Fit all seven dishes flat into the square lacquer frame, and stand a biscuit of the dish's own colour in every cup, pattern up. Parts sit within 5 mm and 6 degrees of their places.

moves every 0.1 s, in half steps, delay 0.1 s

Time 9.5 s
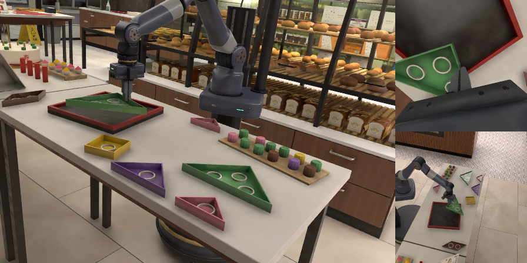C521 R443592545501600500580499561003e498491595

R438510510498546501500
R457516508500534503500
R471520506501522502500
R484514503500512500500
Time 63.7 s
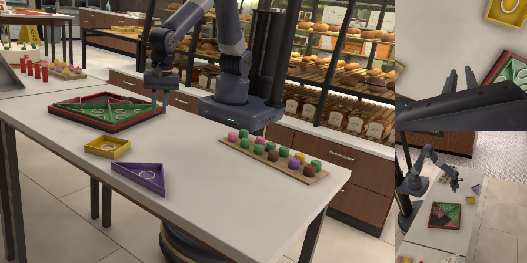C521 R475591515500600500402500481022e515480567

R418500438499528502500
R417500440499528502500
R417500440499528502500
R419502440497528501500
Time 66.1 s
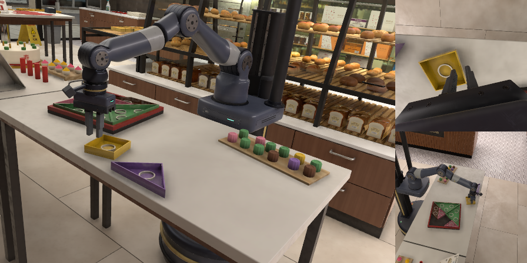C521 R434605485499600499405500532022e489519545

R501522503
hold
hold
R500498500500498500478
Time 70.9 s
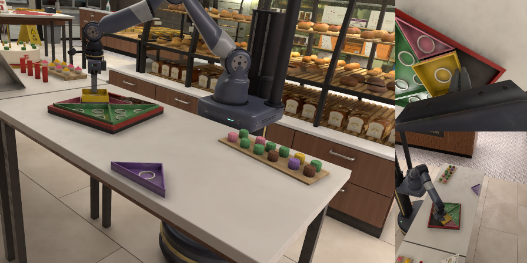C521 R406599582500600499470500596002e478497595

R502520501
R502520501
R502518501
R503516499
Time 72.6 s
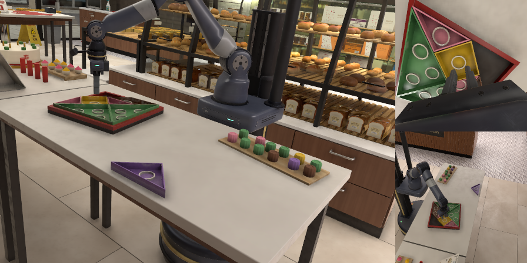C521 R411596572499600499471500596022e481494590

R556496409
R555498406500504500500
R555498406
R554498408498504499500
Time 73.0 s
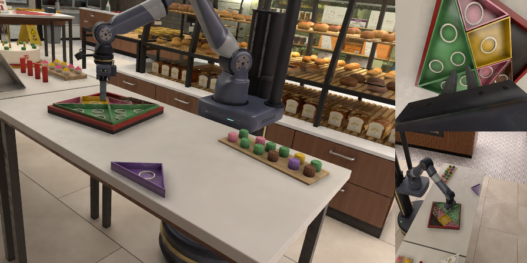C521 R424595549499600500474500597022e488491581

R554498408
R554498408500504500500
R554498408
R554500408500502500500
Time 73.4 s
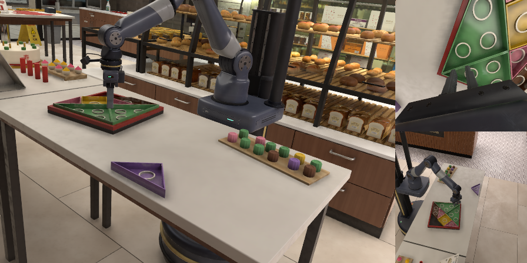C521 R435595528499600500477500597022e493491571

R554500408498504499500
R553498410498504499500
R553498410
R552498407500502500500
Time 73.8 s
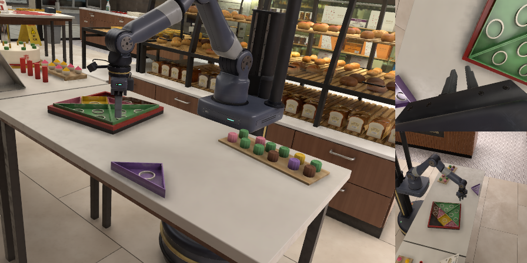C521 R447595508499600500479500598022e498493561

R554500408500504500500
R553498410498504499500
R553498410498504499500
R554498408
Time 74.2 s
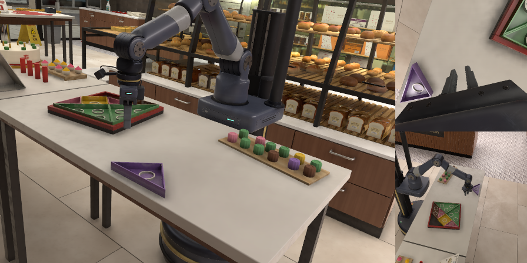C521 R458595487499600500482500598022e503499550

R555500406500502500500
R551502409500504500500
R549506414
R544508425498502499500
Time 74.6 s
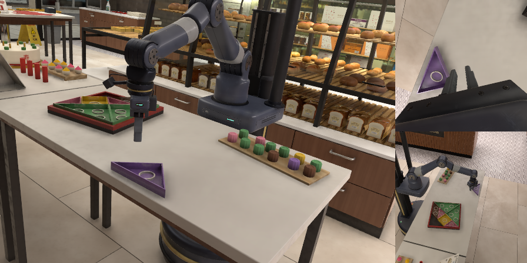C521 R468595468499600500484500599022e507509538

R534516443498502499500
R523522462
R510516483
R503504497
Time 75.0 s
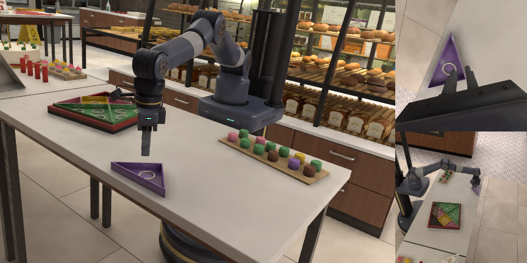C521 R476599455500600500485500599022e510521530

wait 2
R499498502
hold
R497498503
hold
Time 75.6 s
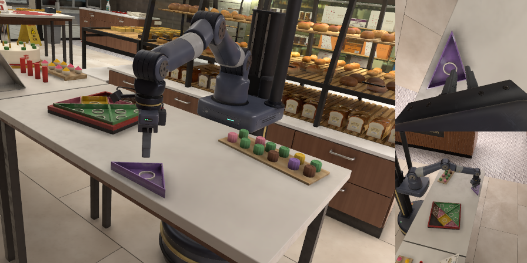C521 R476600454500600500485500599022e510522530

R498498504
hold
hold
R502504505
R505514509497502501500
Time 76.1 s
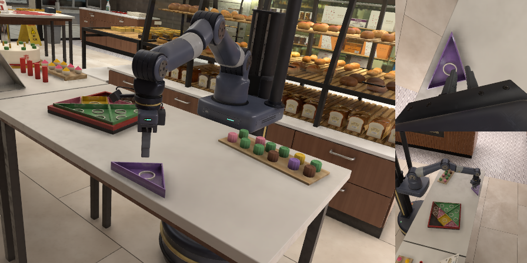C521 R476600455500600500485500599022e510522530

R503528508
R500538504500500500500
R499534502
R499518502
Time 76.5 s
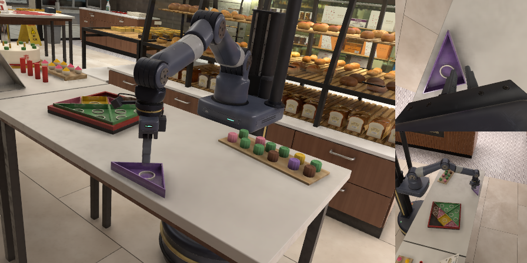C521 R476606456500600499486501599022e510522530

R501506503
hold
R499498502500500500478
hold
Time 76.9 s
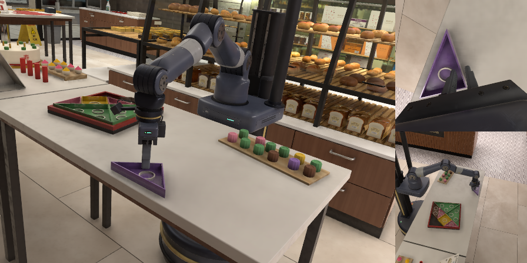C521 R476608455500600499486501599022e510523529

hold
R501498503
hold
hold
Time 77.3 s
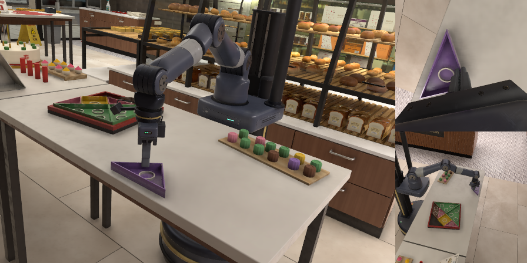C521 R476608455500600499486500599003e510523529

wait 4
R501498503
hold
hold
hold
R501468503
R499438506
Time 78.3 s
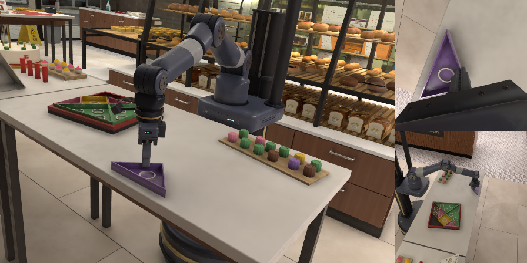C521 R476608456500600500486500599002e510523529

R488422527498496499500
R472428553498490499500
R462450575500486500500
R456472590500484500500
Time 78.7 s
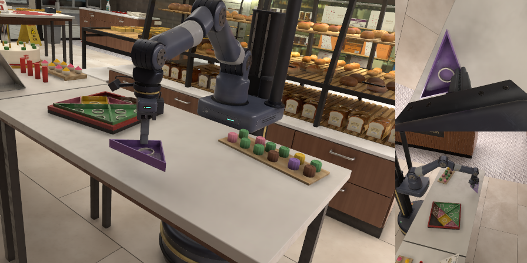C521 R473593463500600499481501598002e510512535

R453488597500482500500
R452494599500482500500
R454498595502482501500
R451498596500482500500
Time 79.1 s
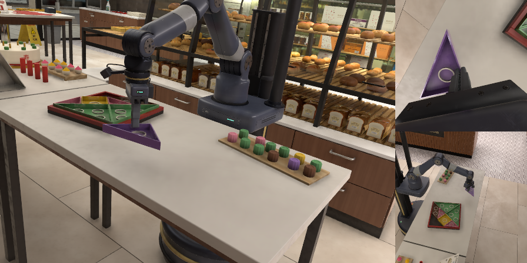C521 R464591481500600499469501595002e507499547

R454498595501482498500
R454496595501482498500
R454498595500482500500
R453498597500482500500
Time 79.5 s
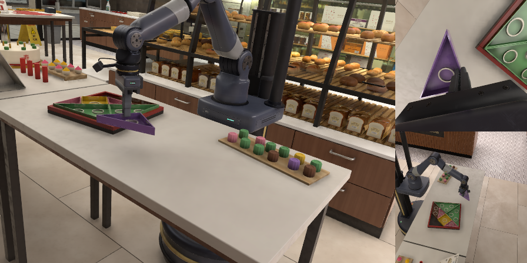C521 R452591504500600499455501589002e503492558

R453498597502482501500
R453498597502484501500
R454498595500484500500
R454498595500482500500
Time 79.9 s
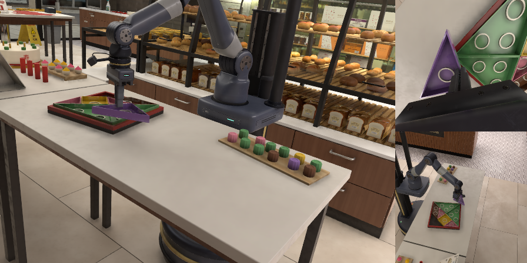C521 R442591526500600499444501583002e499488568

R454498595500482500500
R454496595500482500500
R454498594500482500500
R454498595500482500500
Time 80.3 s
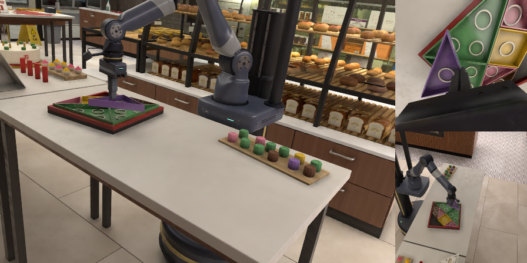C521 R432591546500600499432501574002e495486578

R454500595500484500500
R454500595502482501500
R454498595502482501500
R452498595499482502500
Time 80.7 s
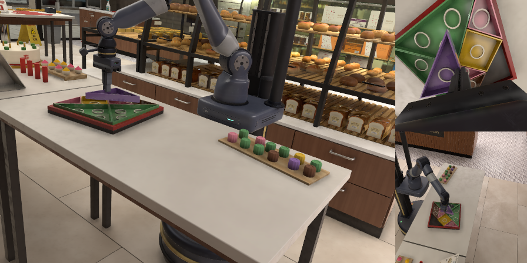C521 R422591567500600500423500564002e490487588

R452500595500482500500
R454502594500482500500
R457504588500484500500
R463510580500486500500
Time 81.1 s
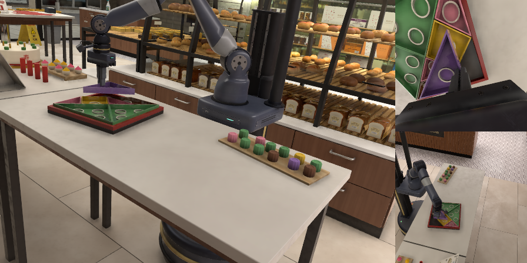C521 R411592588500600499415501553002e484490597

R472518560502490501500
R482524540501494503500
R492514518499496502500
hold
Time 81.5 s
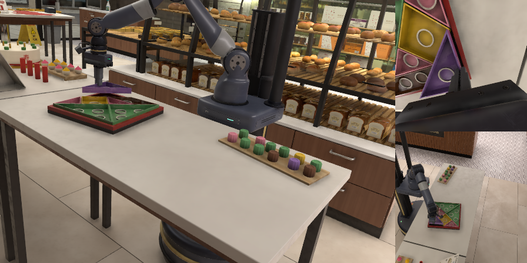C521 R406595599500600500412500547002e479494603

R501498498
hold
hold
R501504498
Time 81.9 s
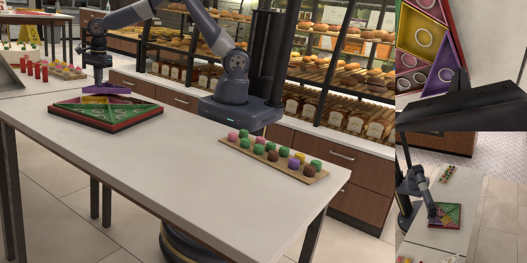C521 R405596600500600500411500546002e478495603

R502510496
R502516496498500499500
R503520499
R502522501
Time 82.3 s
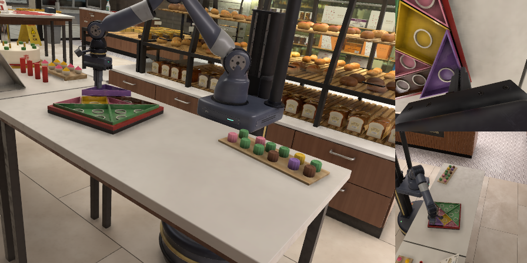C521 R405599599500600499411500546002e477496603

R502520501
R502516501
R502514501
R500510500
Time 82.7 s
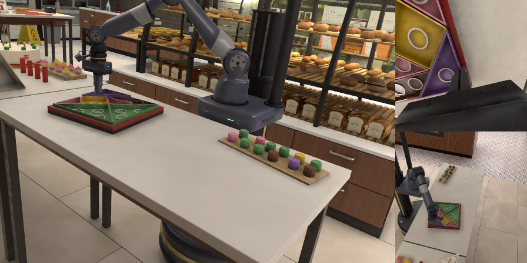C521 R405603599500600499411501546002e476498603

R500506500500500500513
hold
hold
hold
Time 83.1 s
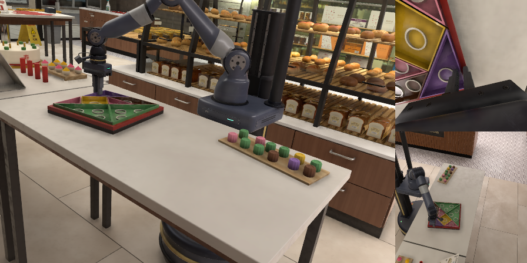C521 R405605599500600499411501546015e475499603

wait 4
R503500499
R503500497
hold
R502498501
hold
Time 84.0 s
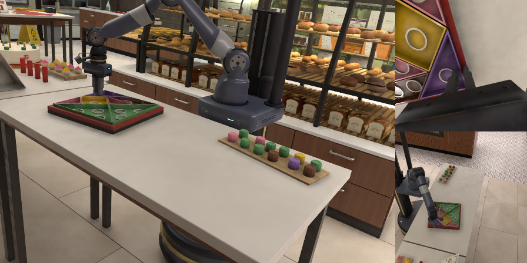C521 R405605599500600499411501546015e475499603

R502492501
R503468497
R512444492500500500531
R544446475500498500500
R575464459
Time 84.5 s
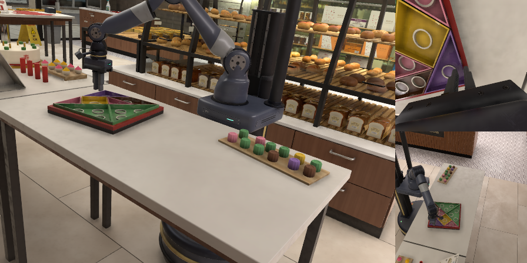C521 R406601598500600499411501546015e478495603

R592480449500496500500
R596490446
R597496444500496500500
R594498445
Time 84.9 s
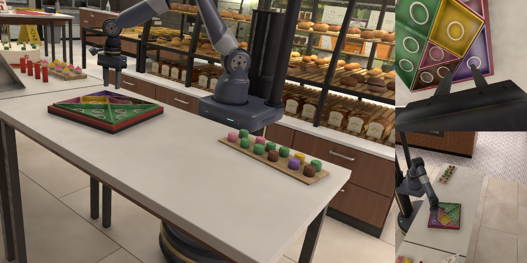C521 R424594587500600499410500544046e491484598

R593500447500496500500
R596500446
R596498446499496497500
R596498446
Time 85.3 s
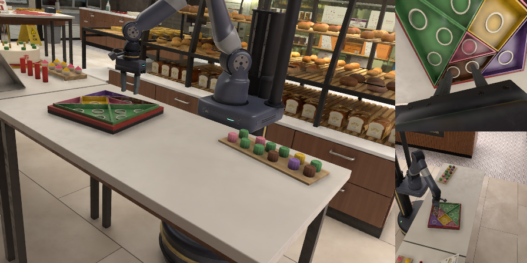C521 R445594575499600499409499542046e503477593

R595498448500496500500
R593498447500496500500
R596500446
R593500447501498498500
